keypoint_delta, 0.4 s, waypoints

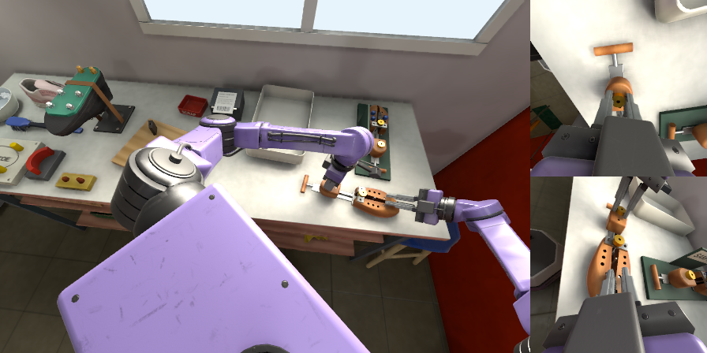R 397 644 272, -71 55 44, 10 -54 83, 13. L 215 640 328, 0 100 0, 58 0 81, 22. Base. Head 48 61. Camera 701, 0 88 48, 100 0 0

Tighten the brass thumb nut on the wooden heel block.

R500508500500504494500500502 L501501501476500519525500481 B500500500 E500500
